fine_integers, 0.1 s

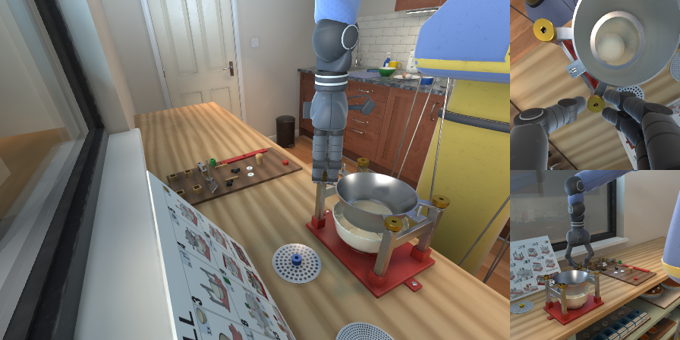R 658 -67 176, 0 0 -100, 69 73 0, 24, tips 0 -25 176, 15 22 177, -15 22 177. Base. Camera 1030 261 455, -44 -75 -49, -84 54 -6
65765,-6692,17627,11624,29165,38,2441,0,-2452,17608,1517,2250,17748,-1517,2229,17747,0,0,0

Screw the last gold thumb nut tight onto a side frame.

65881,-6900,17615,5114,31004,53,2697,0,-2549,17608,1517,2358,17745,-1517,2423,17747,1,-8,0
